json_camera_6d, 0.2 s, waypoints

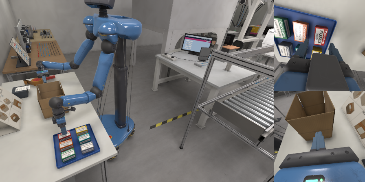R -866 -84 1362, 44 82 -37, -85 24 -47, 0. L -499 260 984, -6 85 53, -51 -48 71, 72. Base. Camera 870, 6 -84 -53
{"right": {"position": [-0.866, -0.084, 1.362], "rotation": [0.298, -0.515, -0.804, -0.850, 0.241, -0.469], "gripper": 0.000}, "left": {"position": [-0.499, 0.260, 0.984], "rotation": [-0.856, 0.228, -0.465, -0.514, -0.481, 0.710], "gripper": 0.072}, "base": [0.000, 0.000, 0.000]}

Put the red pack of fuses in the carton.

{"right": {"position": [-0.866, -0.084, 1.362], "rotation": [0.298, -0.515, -0.804, -0.849, 0.241, -0.469], "gripper": 0.000}, "left": {"position": [-0.500, 0.274, 0.993], "rotation": [-0.853, 0.230, -0.468, -0.517, -0.480, 0.708], "gripper": 0.072}, "base": [0.000, 0.000, 0.000]}
